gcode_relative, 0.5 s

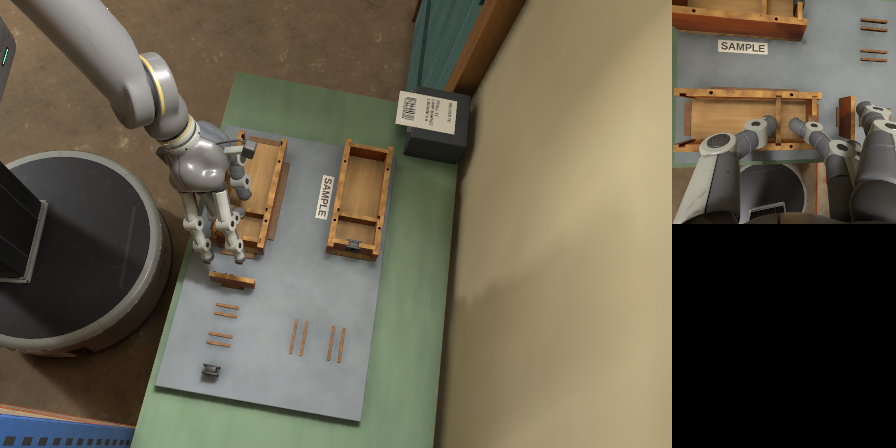R 577 -126 89, 41 -15 -90, -17 -98 8, 15, tips 0 -22 176, 30 101 173, 0 17 178, -30 103 172. Base. Camera 672 -510 969, 8 37 -93, 100 2 9

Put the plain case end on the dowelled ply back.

G91 G1 X7.3 Y-92.2 Z18.3 A0.0 B0.0 C0.0 S15.5
M100 (index) 0.0 12.1 -9.0
M100 (middle) 0.0 1.1 0.0
M100 (ring) 0.0 10.8 -8.5
